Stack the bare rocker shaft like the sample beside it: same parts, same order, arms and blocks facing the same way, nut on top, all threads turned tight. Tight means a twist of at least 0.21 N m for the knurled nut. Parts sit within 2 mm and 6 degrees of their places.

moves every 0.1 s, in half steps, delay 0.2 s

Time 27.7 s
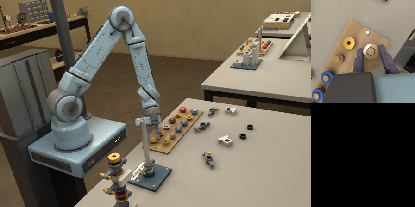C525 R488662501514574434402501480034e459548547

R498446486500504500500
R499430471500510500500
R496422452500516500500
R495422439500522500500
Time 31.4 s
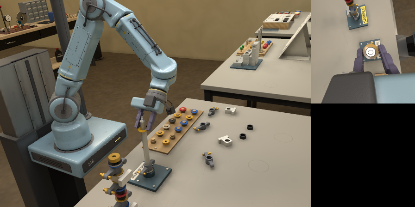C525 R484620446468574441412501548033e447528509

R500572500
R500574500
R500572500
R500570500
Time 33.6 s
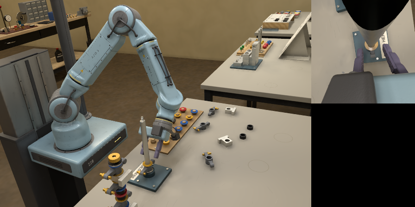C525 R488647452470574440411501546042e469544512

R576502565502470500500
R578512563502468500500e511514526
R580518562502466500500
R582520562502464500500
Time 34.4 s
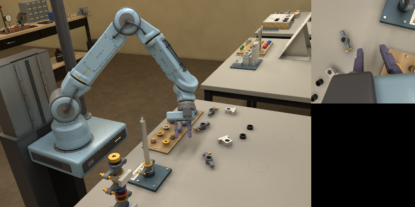C525 R521648479499575434400500501036e469547526

R587516558502464500500
R588514554502466500500
R591512549502468500500
R586514540502472500500
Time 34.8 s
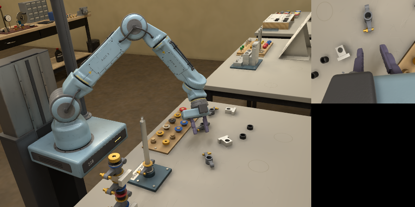C525 R539651492516576437403500475036e474553530

R570518525502478500500
R550520510500484498500
R526512504
R508504500
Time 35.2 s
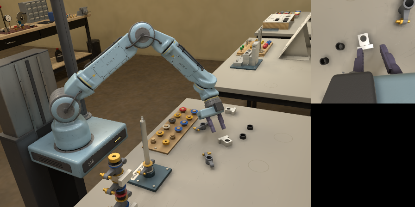C525 R556654500528576442409500457036e480561531

hold
hold
R506518484
R513536470
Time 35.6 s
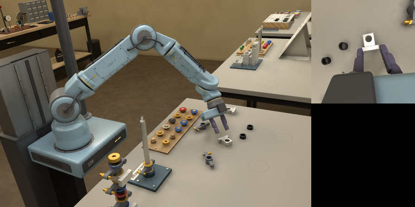C525 R558655500529576442410501456036e482564531

R516540467
R511530477
R504518484
R502510491
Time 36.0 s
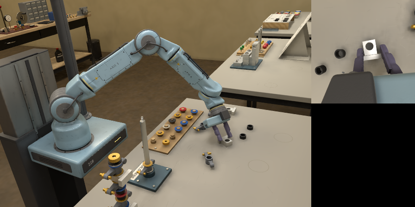C525 R561662494529576442410501456036e485568529

R500504498
hold
hold
R500500500500500500483
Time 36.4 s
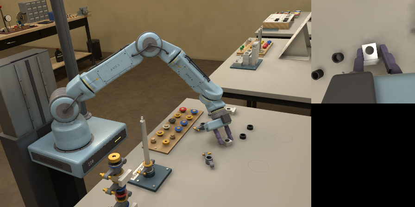C525 R561664493529576442410501456036e487570528

hold
hold
hold
hold
hold
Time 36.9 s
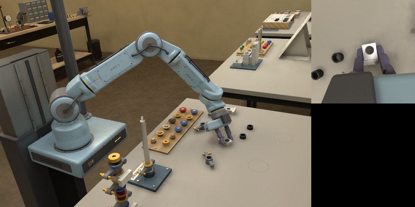C525 R561664493529576442410501456029e487570528

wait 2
R500482500500502500500e497488488
R498464499500506500500
R487446491500518500500
R476440486500530500500
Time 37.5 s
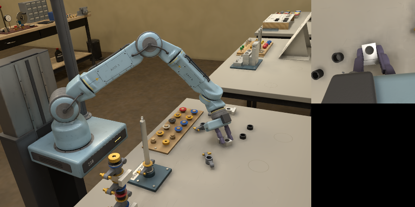C525 R561663493529576442410501456029e486570527

R466442480500536500500
R461450475500538500500
R456454472500538502500
R453460471500538502500
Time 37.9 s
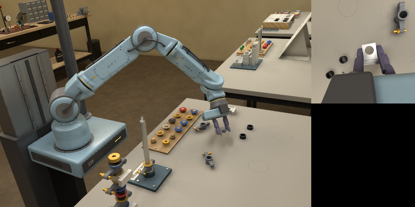C525 R556651490518576438403501474029e483563525

R454464472500538500500
R454466472500538500500
R454468474500538500500
R457470476500538500500
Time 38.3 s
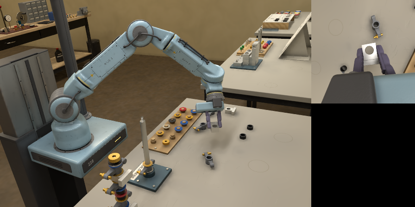C525 R546642484499577436400501502029e480558523

R457468476498538500500
R457468478500538500500
R457468478500538502500
R459470477500538502500
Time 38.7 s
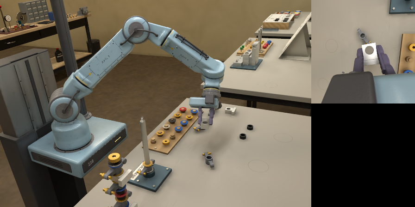C525 R536635479482577438405502530029e477554521

R460470479500538500500
R460468479500536500500
R460468479500538500500
R462470481500538500500
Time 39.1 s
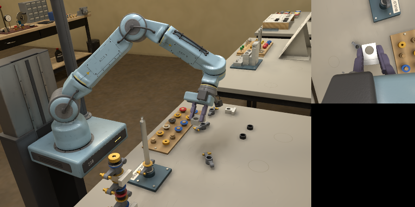C525 R527628474465577447417501556029e475551518

R462468481500538500500
R462468481500536500500
R462468481500536502500
R462468481500538502500
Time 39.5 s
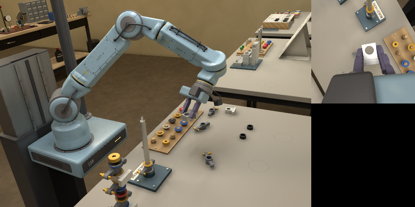C525 R518621470451577459437501577029e473548514

R462468481500538500500
R462468481500536500500
R462468479500536500500
R462466479500538500500
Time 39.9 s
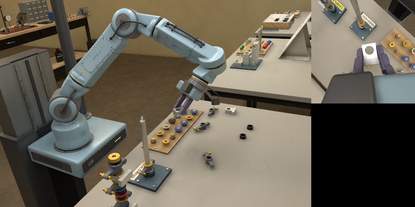C525 R510614465442577475461501592029e471546510

R462466479500538500500
R461468477500538502500
R459470475500538502500
R456472474500538500500
